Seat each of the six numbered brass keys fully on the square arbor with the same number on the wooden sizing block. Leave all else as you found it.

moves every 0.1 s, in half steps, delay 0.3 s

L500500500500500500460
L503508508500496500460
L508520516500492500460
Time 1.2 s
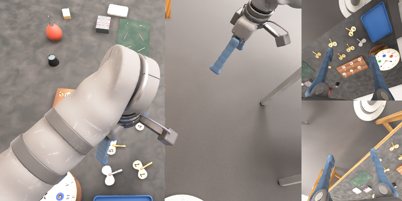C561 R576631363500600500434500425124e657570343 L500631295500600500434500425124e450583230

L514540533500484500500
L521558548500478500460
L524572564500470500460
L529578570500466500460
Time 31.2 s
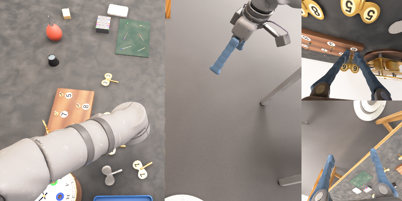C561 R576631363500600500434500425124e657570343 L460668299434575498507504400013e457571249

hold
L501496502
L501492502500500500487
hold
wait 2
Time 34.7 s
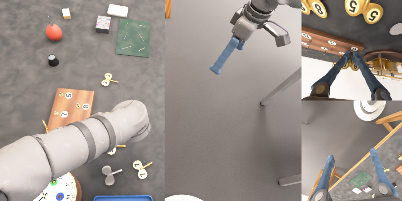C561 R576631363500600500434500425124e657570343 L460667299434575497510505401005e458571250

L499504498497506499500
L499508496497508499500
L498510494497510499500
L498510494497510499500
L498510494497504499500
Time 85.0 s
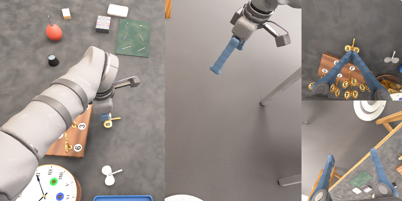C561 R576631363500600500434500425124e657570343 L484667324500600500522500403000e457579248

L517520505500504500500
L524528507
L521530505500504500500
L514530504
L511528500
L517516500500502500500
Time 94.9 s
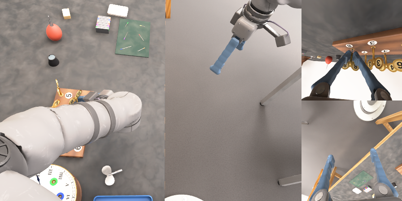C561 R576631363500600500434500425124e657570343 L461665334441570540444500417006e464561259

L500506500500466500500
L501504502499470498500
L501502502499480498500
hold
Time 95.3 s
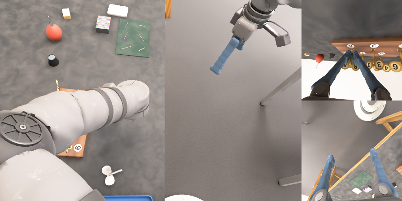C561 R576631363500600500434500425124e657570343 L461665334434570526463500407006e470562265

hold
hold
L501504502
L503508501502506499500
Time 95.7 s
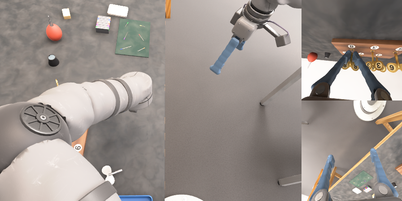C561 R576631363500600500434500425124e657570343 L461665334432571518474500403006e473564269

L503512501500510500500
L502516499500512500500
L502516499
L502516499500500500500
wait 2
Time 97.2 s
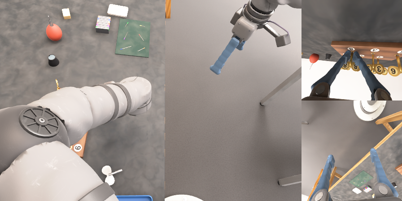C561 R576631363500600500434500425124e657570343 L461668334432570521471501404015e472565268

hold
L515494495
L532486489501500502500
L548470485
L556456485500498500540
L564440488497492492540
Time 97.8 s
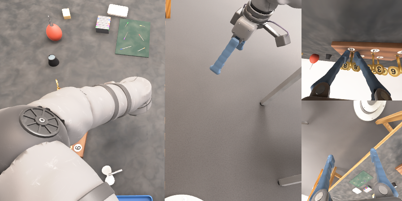C561 R576631363500600500434500425124e657570343 L462667334432571521471501404015e472565268

L570430495497484484540
L573426502495476479540
L573428508495472474540
L574430510495472472531
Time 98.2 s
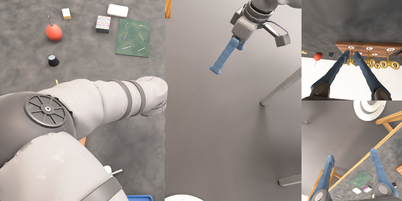C561 R576631363500600500434500425124e657570343 L473659331433572520473501404015e476556270

L572434507495474472500
L563444504495480479500
L549458500495486487500
L528476501
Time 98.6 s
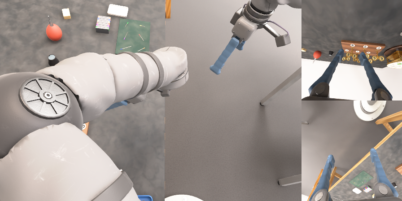C561 R576631363500600500434500425124e657570343 L485647332442581509487502401055e478551271

hold
L502498499499498498500
hold
hold
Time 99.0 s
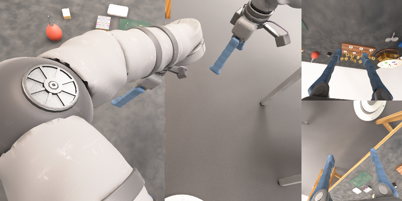C561 R576631363500600500434500425124e657570343 L494639333449586502497500400070e481547272

hold
hold
hold
hold
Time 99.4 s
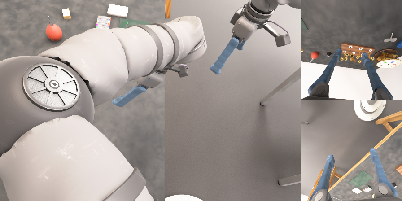C561 R576631363500600500434500425124e657570343 L495638333450587501498500400070e481547272

hold
hold
hold
hold
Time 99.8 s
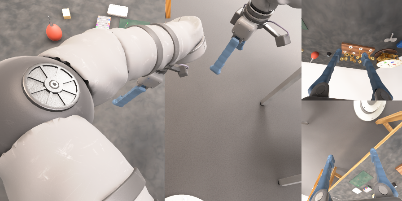C561 R576631363500600500434500425124e657570343 L495638333450587501498500400070e481547272

hold
hold
hold
hold
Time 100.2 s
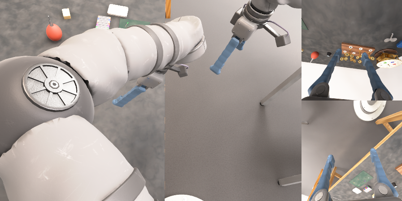C561 R576631363500600500434500425124e657570343 L495638333450587501498500400070e481547272

done
